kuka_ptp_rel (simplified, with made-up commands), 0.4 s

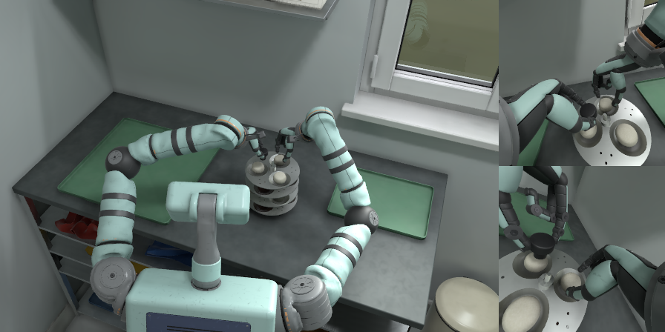R joints 98 52 -21 85 121 -118 64, 638 -137 168, -15 26 -96, 86 51 0, 22, tips 12 13 105, 13 60 106, 6 37 56. L joints 134 42 -66 91 106 -96 128, 591 -82 215, 6 -47 -88, -99 -13 0, 15, tips 13 -20 104, 13 -56 105, 5 -38 53. Torso joints 64. Base. Camera -476 -177 1155, 73 9 -68, 12 -99 0

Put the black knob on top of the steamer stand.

R: PTP_REL {A1 2.19, A2 5.23, A3 1.11, A4 -6.04, A5 6.45, A6 -3.71, A7 -4.46}
R: GRIP(42.9)
R: SET_thumb({thumb_x 0.0, thumb_y -10.4, thumb_z 0.0})
R: SET_index({index_x -0.1, index_y 14.9, index_z 0.1})
R: SET_middle({middle_x 0.0, middle_y -0.3, middle_z 6.7})
L: PTP_REL {A1 0.04, A2 -0.06, A3 -0.02, A4 -0.04, A5 0.01, A6 -0.03, A7 0.02}
L: GRIP(0.0)
